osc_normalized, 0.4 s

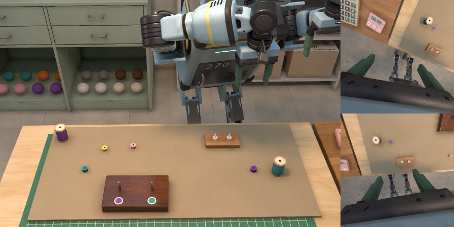R 474 -67 319, -1 -1 -100, 0 -100 1, 76. L 422 181 361, 0 0 -100, 0 -100 0, 110. Base. Camera 1319 -475 996, -73 14 -67, 19 98 0

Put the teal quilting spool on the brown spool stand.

[0.275, 0.197, -0.452, -0.001, 0.004, 0.000, -0.10, 0.000, 0.000, 0.000, 0.000, 0.000, 0.000, -1.00, 0.000, 0.000, 0.000]
